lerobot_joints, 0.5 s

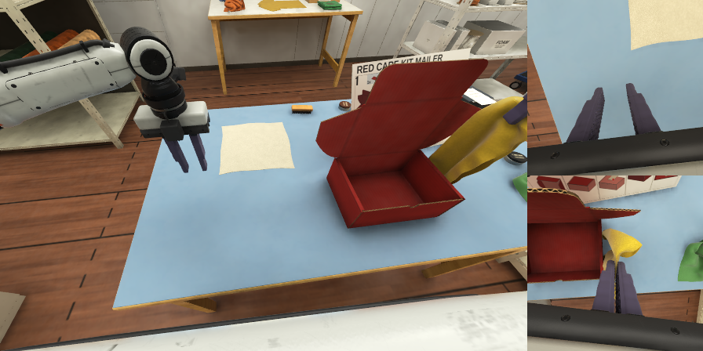R joints 136 78 -112 89 -87 108 -163, 414 -526 270, 10 -8 -99, -14 -99 7, 4. L joints 91 32 -88 92 91 -93 62, 490 138 113, 0 0 -100, 4 -100 0, 36. Torso joints 326. Base. Head -6 52. Camera 145 -8 488, 62 -6 -78, -10 -100 0
{"right_j1.pos": 135.6, "right_j2.pos": 77.7, "right_j3.pos": -111.5, "right_j4.pos": 89.2, "right_j5.pos": -87.0, "right_j6.pos": 108.3, "right_j7.pos": -162.7, "right_grip.pos": 3, "left_j1.pos": 91.0, "left_j2.pos": 31.9, "left_j3.pos": -87.5, "left_j4.pos": 92.0, "left_j5.pos": 90.9, "left_j6.pos": -93.0, "left_j7.pos": 62.3, "left_grip.pos": 28, "t1.pos": 325.6, "forward.pos": 0.0, "left.pos": 0.0, "turn_left.pos": 0.0, "pan.pos": -5.6, "tilt.pos": 51.7}

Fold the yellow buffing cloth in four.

{"right_j1.pos": 132.3, "right_j2.pos": 78.3, "right_j3.pos": -111.8, "right_j4.pos": 94.7, "right_j5.pos": -85.3, "right_j6.pos": 105.2, "right_j7.pos": -158.4, "right_grip.pos": 1, "left_j1.pos": 91.0, "left_j2.pos": 31.9, "left_j3.pos": -87.5, "left_j4.pos": 91.9, "left_j5.pos": 90.9, "left_j6.pos": -93.0, "left_j7.pos": 62.3, "left_grip.pos": 28, "t1.pos": 325.6, "forward.pos": -0.1, "left.pos": 0.0, "turn_left.pos": 0.0, "pan.pos": -5.6, "tilt.pos": 51.7}
